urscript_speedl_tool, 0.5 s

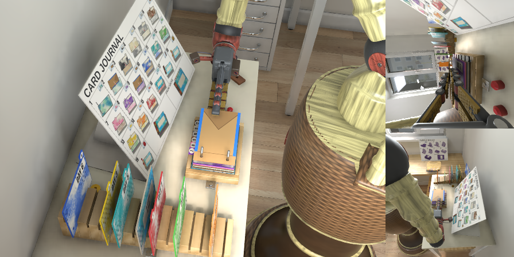R 105 995 889, -14 15 -98, 4 99 15, 2. Camera 1876, 3 77 64, 100 -5 0

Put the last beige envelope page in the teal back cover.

speedl(in_tool([-0.001, 0.015, 0.003, 0.00, -0.01, 0.00]), a=5)
rq_move(230)
